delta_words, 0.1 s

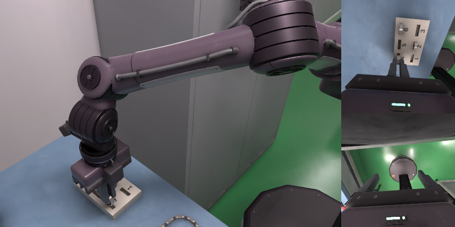R 248 419 926, 0 100 0, 67 0 74, 110. L -130 585 438, 0 100 0, 66 0 75, 8. Camera 640, 0 64 77, 100 -1 0

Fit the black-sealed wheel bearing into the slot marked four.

R right 0 tipaway 0 L down 2 tipaway 0 close 8
